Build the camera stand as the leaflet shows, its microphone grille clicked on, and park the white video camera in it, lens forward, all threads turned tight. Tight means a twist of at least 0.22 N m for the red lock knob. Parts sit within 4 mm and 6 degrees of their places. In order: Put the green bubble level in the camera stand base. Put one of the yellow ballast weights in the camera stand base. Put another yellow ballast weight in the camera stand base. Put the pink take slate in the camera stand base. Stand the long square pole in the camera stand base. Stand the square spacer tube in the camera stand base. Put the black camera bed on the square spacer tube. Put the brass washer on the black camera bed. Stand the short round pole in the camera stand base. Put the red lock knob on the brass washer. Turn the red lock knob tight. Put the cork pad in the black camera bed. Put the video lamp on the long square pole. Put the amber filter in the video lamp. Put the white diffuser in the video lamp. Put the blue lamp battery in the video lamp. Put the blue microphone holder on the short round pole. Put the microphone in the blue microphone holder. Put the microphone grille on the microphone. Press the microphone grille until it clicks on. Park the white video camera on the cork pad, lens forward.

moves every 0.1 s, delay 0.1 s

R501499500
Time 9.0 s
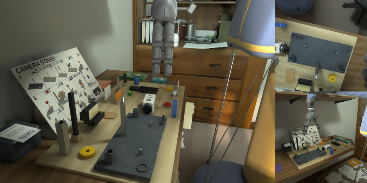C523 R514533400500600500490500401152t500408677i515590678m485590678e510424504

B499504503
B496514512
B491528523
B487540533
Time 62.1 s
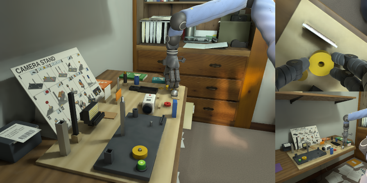C523 R544600523501600498526498403037t500468676i515528677m485527678e648481538

R490473474
R485471463
R483474455
R483479451
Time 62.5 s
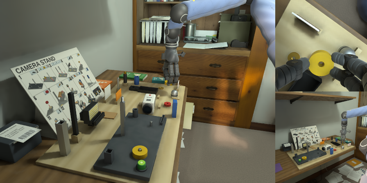C523 R540589513500600498526498403037t500468676i515528677m485527678e644477535

R483484450
R483487449
R482490447
R483493448
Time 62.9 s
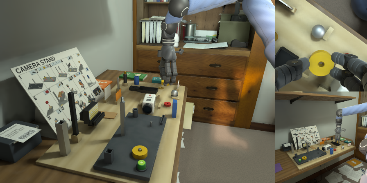C523 R532582491501600499526499403037t500468676i515528677m485527678e631475533

R483494448
R483495448
R484498447
R484500448
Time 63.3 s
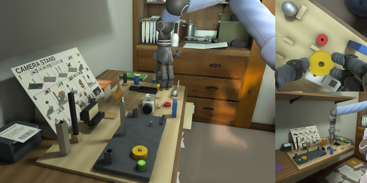C523 R525579468501600499526499403037t500468676i515528677m485527678e613475531

R485501450
R486502452
R487504456
R488506458e459510487
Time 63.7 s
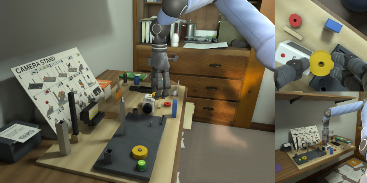C523 R518581446501600499526499403037t500468676i515528677m485527678e592476524

R489508461e461512487
R490512463e465505481
R490515464e471494476
R493515473e479496482
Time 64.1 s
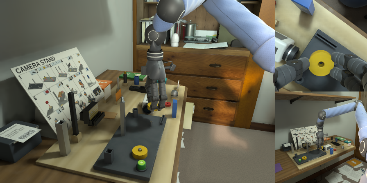C523 R512585429501600499526499403037t500468676i515528677m485527678e575477516

R497512485
R500506495
hold
hold
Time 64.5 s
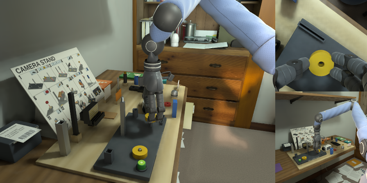C523 R510591421501600499526499403037t500468676i515528677m485527678e568475509

hold
hold
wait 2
R502498501
hold
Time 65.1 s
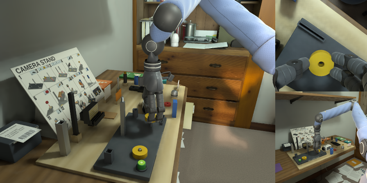C523 R510591421500600498526498403037t500468676i515528677m485527678e568475510

hold
hold
R502500498
R502502497501500501500
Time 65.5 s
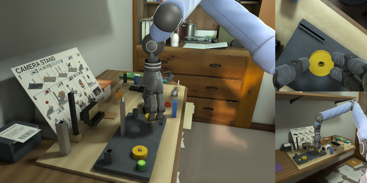C523 R510592421500600498526498403037t500468676i515528677m485527678e569476510

R502503498
R501501499
R501501500
R501502500
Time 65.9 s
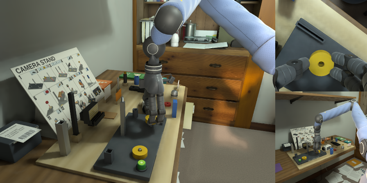C523 R510593420500600499526499403037t500468676i515528677m485527678e567476509

R501503499
R501504499
R501505500
R502506500
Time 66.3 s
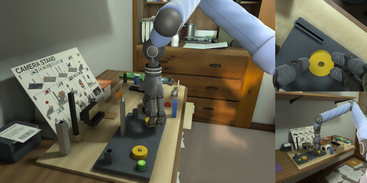C523 R510596420500600499526499403037t500468676i515528677m485527678e566477509

R502505500
R501504500
R501503499
R502501499
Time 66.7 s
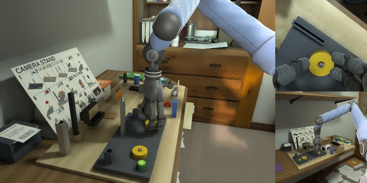C523 R510599420500600499526499403037t500468676i515527677m485527678e565478510

R502499500
R501498500
hold
hold
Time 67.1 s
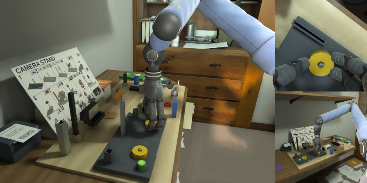C523 R510599420500600499526499403037t500468676i515527677m485527678e565479510

Rt500510498i500493498m500492498
Rt500501500i500499500m500499500
Rt500499500i500501500m500501500
Rt500498500i500503500m500503500
Rt500497500i500504500m500504500
R501497500t500494500i500508500m500509500
R501494500t500493500i500507500
R502491499t500497500
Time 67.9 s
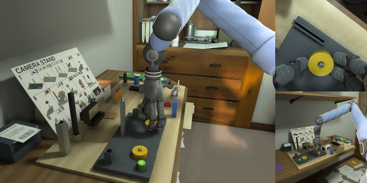C523 R510599420500600499526499403047t500463677i515532678m485532678e565478510

R502489499
R501489500t500501500
R501492500t500501500
hold
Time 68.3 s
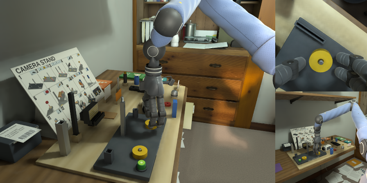C523 R510595420500600499526499403055t500460677i515537678m485538678e567477510

hold
hold
R505490508500497500500t500508500i500492500m500492500
R509481518500493500500t500512500i500489500m500488500e522497514
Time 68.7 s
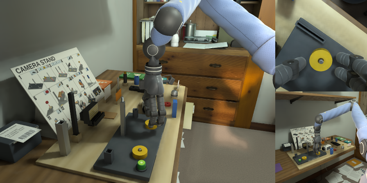C523 R510594421500600499527499404054t500461677i515537678m485537678e567476510

R513477527499490500500t500512500i500489500m500488500e538481510
R516477533500488500500t500512500i500489500m500488500e549469505
R518479538500486500500t500504499i500497500m500497499e550479510
R519483542500485499500t500501500m500499500
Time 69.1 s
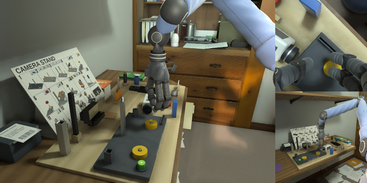C523 R516585434500600498542498409025t500475677i515524678m485523678e583468514

R519487546500485499500t500501500i500499500m500499500
R520489546501485499500t500513496i500490497m500490497
R521491547501485500500t500504500i500496500m500496500
R521493546501485500500i500500501m500499500
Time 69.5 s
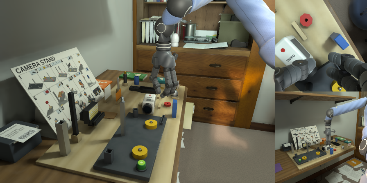C523 R524580454501600497562497421014t500482675i515519677m485518677e605466522

R521495547501485499500t500508497i500493498m500493498e542494504
R521496548501486499500t500499500i500500501m500501500e540493501
R521497547501486500500t500497501i500500501m500501501
R521499547501486500500t500494503m500504502
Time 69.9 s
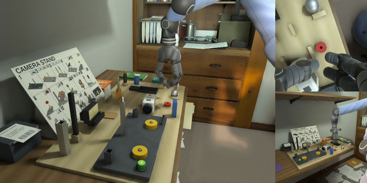C523 R533578475502600497577496437010t500484674i515517677m485516676e625465525

R522500547501487499500
R521500547501488499500
R521501546502488500500
R521503546502489500500e524511508
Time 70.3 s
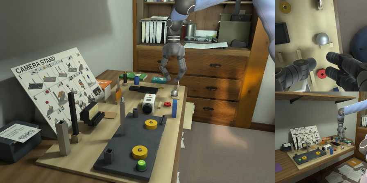C523 R542579496503600497588496453016t500480677i515519678m485519678e642464526

R521505545501490499500e521519513
R520507545501491499500e518511507
R520510543502492499500e515504501
R519512540502493499500e512508504
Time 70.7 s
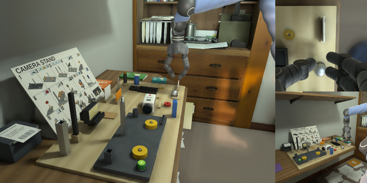C523 R552582516504600497594495467016t500480677i515519678m485519678e654469528

R514514531501495499500e507511507
R508513518e500508506
R503512507e495506506
R501512501e493507506
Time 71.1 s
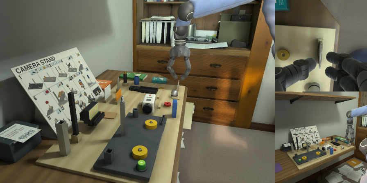C523 R557589528505600497596494473016t500480677i515519678m485519678e659472530

R500512499
R499512499501499500500
R499510499
R500508498
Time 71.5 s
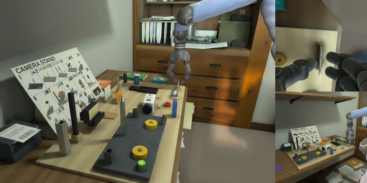C523 R557595528505600499596494474016t500480677i515519678m485519678e658475532

R500505498
R500503499
R500501499
hold
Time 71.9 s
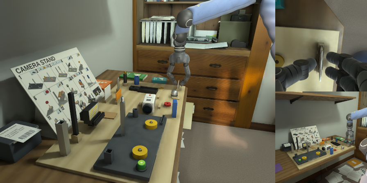C523 R557597528505600499596494474016t500480677i515519678m485519678e657476533

hold
hold
R500499499
R499499498
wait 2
Rt500502500i500498500m500499500
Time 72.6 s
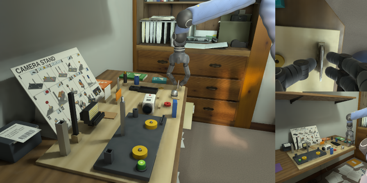C523 R557597528505600499596494474016t500480677i515519678m485519678e656476533

R501498499t500505500i500495500m500496500
Rt500505500i500495500
Rt500505500i500495500m500495500
Rt500505500i500495500m500495500
Rt500505500i500495500m500495500
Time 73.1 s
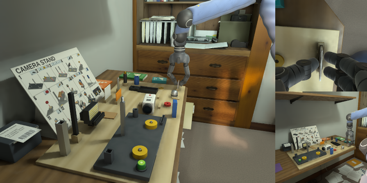C523 R557597528505600499596495474007t500485677i515514678m485515678e657476533

Rt500505500i500494500m500495500
Rt500501500i500499500m500495500
Rt500503498i500497498m500498499
Rt500509495i500493496m500495497
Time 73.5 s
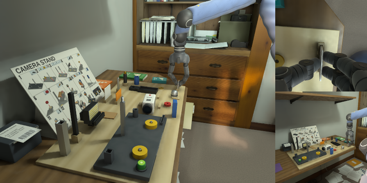C523 R557597528505600499596495474000t500488677i515511679m485511679e657476533

R500497499t500515493i500489495m500492496
R500494499t500515493i500489495m500490495
R500490499m500490496
R500488499501500501500
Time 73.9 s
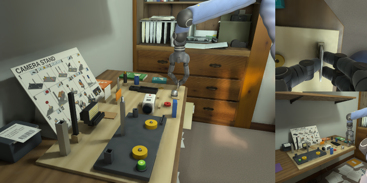C523 R557596528505600499596494474000t500490676i515510678m485510678e657475533

R500487499
R500487498500500500500
R498486494
R495483489
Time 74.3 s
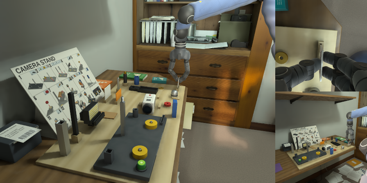C523 R557591528505600499596495474000t500490676i515510678m485510678e659473531

R491480479
R486480468
R482483461
R480488457
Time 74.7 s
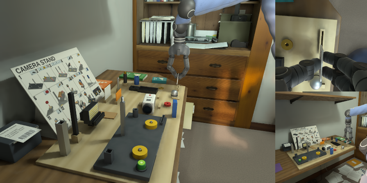C523 R553584519505600500596495474000t500490676i515510678m485510678e655469529

R479492454
R479495453
R479497453e464506506
R479498453
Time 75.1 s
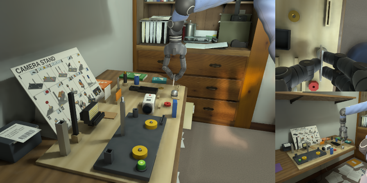C523 R544580500505600500596495474000t500490676i515510678m485510678e643468528

R480499453
R481500452
R481501452
R482501452
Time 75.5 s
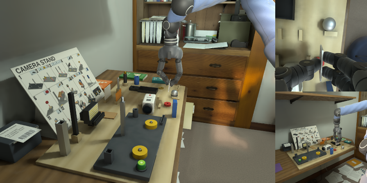C523 R535580479505600500596495474000t500490676i515510678m485510678e626469529

R483502452499501500500
R484503452
R485504452
R487505452
